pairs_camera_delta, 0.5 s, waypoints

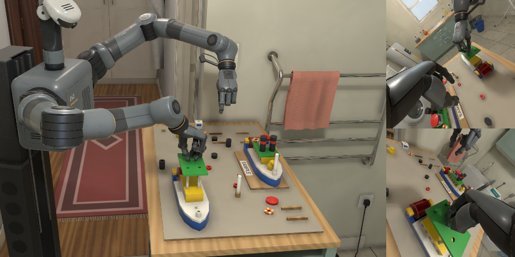R -7 91 1381, -3 91 42, 82 -22 53, 3, tips 16 36 123, 24 53 124, 6 58 125, -14 43 57. L 108 -80 1547, -6 91 42, -13 -42 90, 19, tips 16 -22 124, 26 -71 125, 6 -44 75, -13 -40 66. Base. Camera 1711, 4 -90 -42

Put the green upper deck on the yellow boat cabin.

R: position x=-1 y=+10 z=+3 rotation rx=-0.6 ry=-0.2 rz=-0.7 grip=-3 thumb thumb_x=+3 thumb_y=+24 thumb_z=-10 index index_x=-1 index_y=-7 index_z=-3 middle middle_x=+0 middle_y=-14 middle_z=-7 ring ring_x=+0 ring_y=+0 ring_z=+0 | L: position x=+0 y=+0 z=+0 grip=+1 thumb thumb_x=+0 thumb_y=+1 thumb_z=+0 index index_x=+0 index_y=+0 index_z=+0 middle middle_x=+0 middle_y=+0 middle_z=+0 ring ring_x=+0 ring_y=+0 ring_z=+0
